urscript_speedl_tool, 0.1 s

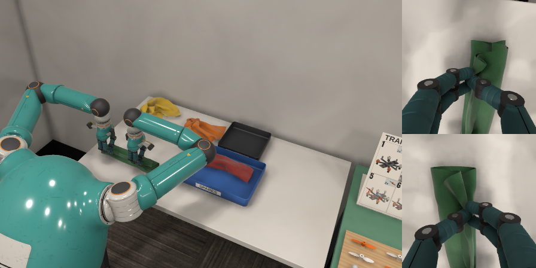R -204 1115 1164, 3 100 6, -46 7 -88, 0, tips 0 -5 146, 12 3 147, -12 5 147. L -337 1115 1224, 3 100 7, 41 -8 91, 0, tips 0 5 145, 12 -2 146, -12 -4 146. Base. Camera 1163, 3 64 77, 100 -5 0

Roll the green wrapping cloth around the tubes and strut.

speedl(in_tool([0.002, 0.056, 0.018, 0.22, 0.02, -0.01]), a=5) # right
rq_move(255) # right
set_thumb([0.000, 0.000, 0.000]) # right
set_index([0.000, 0.000, 0.000]) # right
set_middle([0.000, 0.000, 0.000]) # right
speedl(in_tool([0.003, -0.058, 0.018, -0.18, 0.02, 0.00]), a=5) # left
rq_move(255) # left
set_thumb([0.000, 0.000, 0.000]) # left
set_index([0.000, 0.000, 0.000]) # left
set_middle([0.000, 0.000, 0.000]) # left
set_base([0.000, 0.000, 0.00])
